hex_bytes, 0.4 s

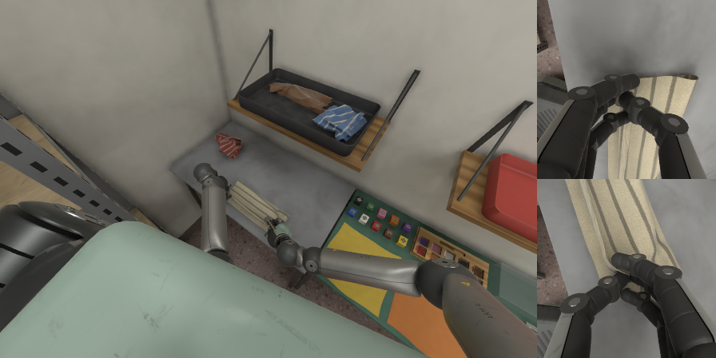R 21 786 312, -18 74 65, 79 -29 55, 0, tips 0 -6 145, 23 -6 144, 0 10 149, -23 -1 144. L -203 795 480, 14 97 21, 61 -25 75, 0, tips 0 1 143, 23 4 144, 0 -13 151, -23 2 144. Base. Head 23 54. Camera 829, 0 81 58, 100 0 0

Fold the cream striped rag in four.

7E87AC7D3800800800C2C80064284F8009908258009578258009488298097AA7D384E7ED7FCBA98009D585C80069082A80065D82680069281C800800800800800
